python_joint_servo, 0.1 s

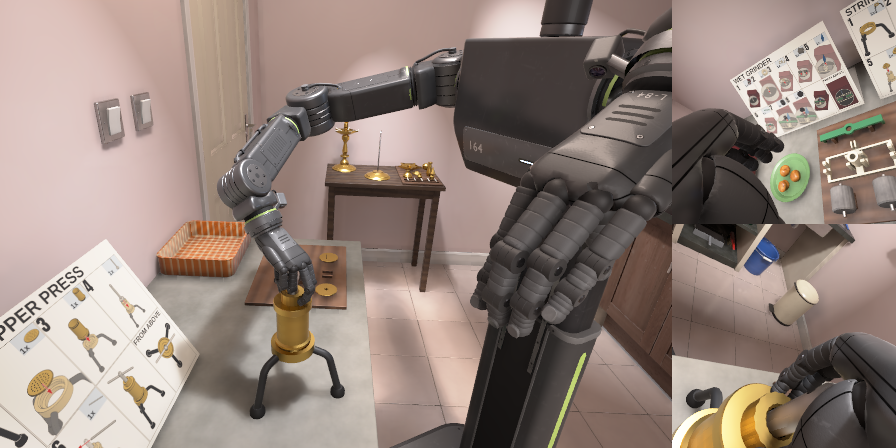R joints 75 33 -97 81 118 -63 -83, 477 -74 214, 1 0 -100, -48 88 0, 36, tips 13 15 104, 20 63 105, 5 64 106, -8 34 55, -18 33 50. L joints 147 85 -130 124 80 -72 41, 454 345 472, 0 0 -100, -100 0 0, 81, tips 13 10 103, 18 -89 104, 3 -90 105, -11 -90 102, -24 -88 86. Torso joints 897. Base. Camera 669 479 599, -40 -82 -40, -91 42 4
right.servo_j([1.307, 0.571, -1.695, 1.419, 2.055, -1.097, -1.448])
right.gripper.move(0.036)
right.move_thumb(0.013, 0.015, 0.104)
right.move_index(0.020, 0.063, 0.105)
right.move_middle(0.005, 0.064, 0.106)
right.move_ring(-0.008, 0.034, 0.055)
right.move_little(-0.018, 0.033, 0.050)
left.servo_j([2.557, 1.475, -2.270, 2.167, 1.389, -1.256, 0.709])
left.gripper.move(0.081)
left.move_thumb(0.013, 0.010, 0.103)
left.move_index(0.018, -0.089, 0.104)
left.move_middle(0.003, -0.090, 0.105)
left.move_ring(-0.011, -0.090, 0.102)
left.move_little(-0.024, -0.088, 0.086)
torso.move(0.897)
base.move(0.000, 0.000, 0.000)

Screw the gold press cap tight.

right.servo_j([1.322, 0.639, -1.733, 1.526, 2.007, -0.923, -1.219])
right.gripper.move(0.033)
right.move_thumb(0.013, 0.017, 0.104)
right.move_index(0.020, 0.062, 0.105)
right.move_middle(0.005, 0.062, 0.106)
left.servo_j([2.559, 1.477, -2.269, 2.171, 1.389, -1.259, 0.711])
